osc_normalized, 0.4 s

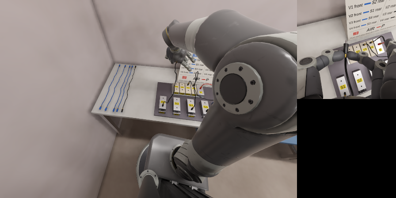R 623 106 1115, 53 -21 -82, -27 -96 7, 5, tips 0 -17 159, 30 98 175, 0 11 161, -30 98 174. Base. Head 13 57. Camera 8 172 1547, 53 12 -84, 22 -98 0

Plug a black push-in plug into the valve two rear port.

[0.035, -0.304, -0.067, 0.005, 0.131, -0.419, 1.00, 0.000, 0.006, -0.006, 0.000, -0.015, 0.005, 0.000, -0.003, -0.006, 0.000, -0.007, 0.002, 0.000, 0.000, 0.000, 0.000, 0.000]
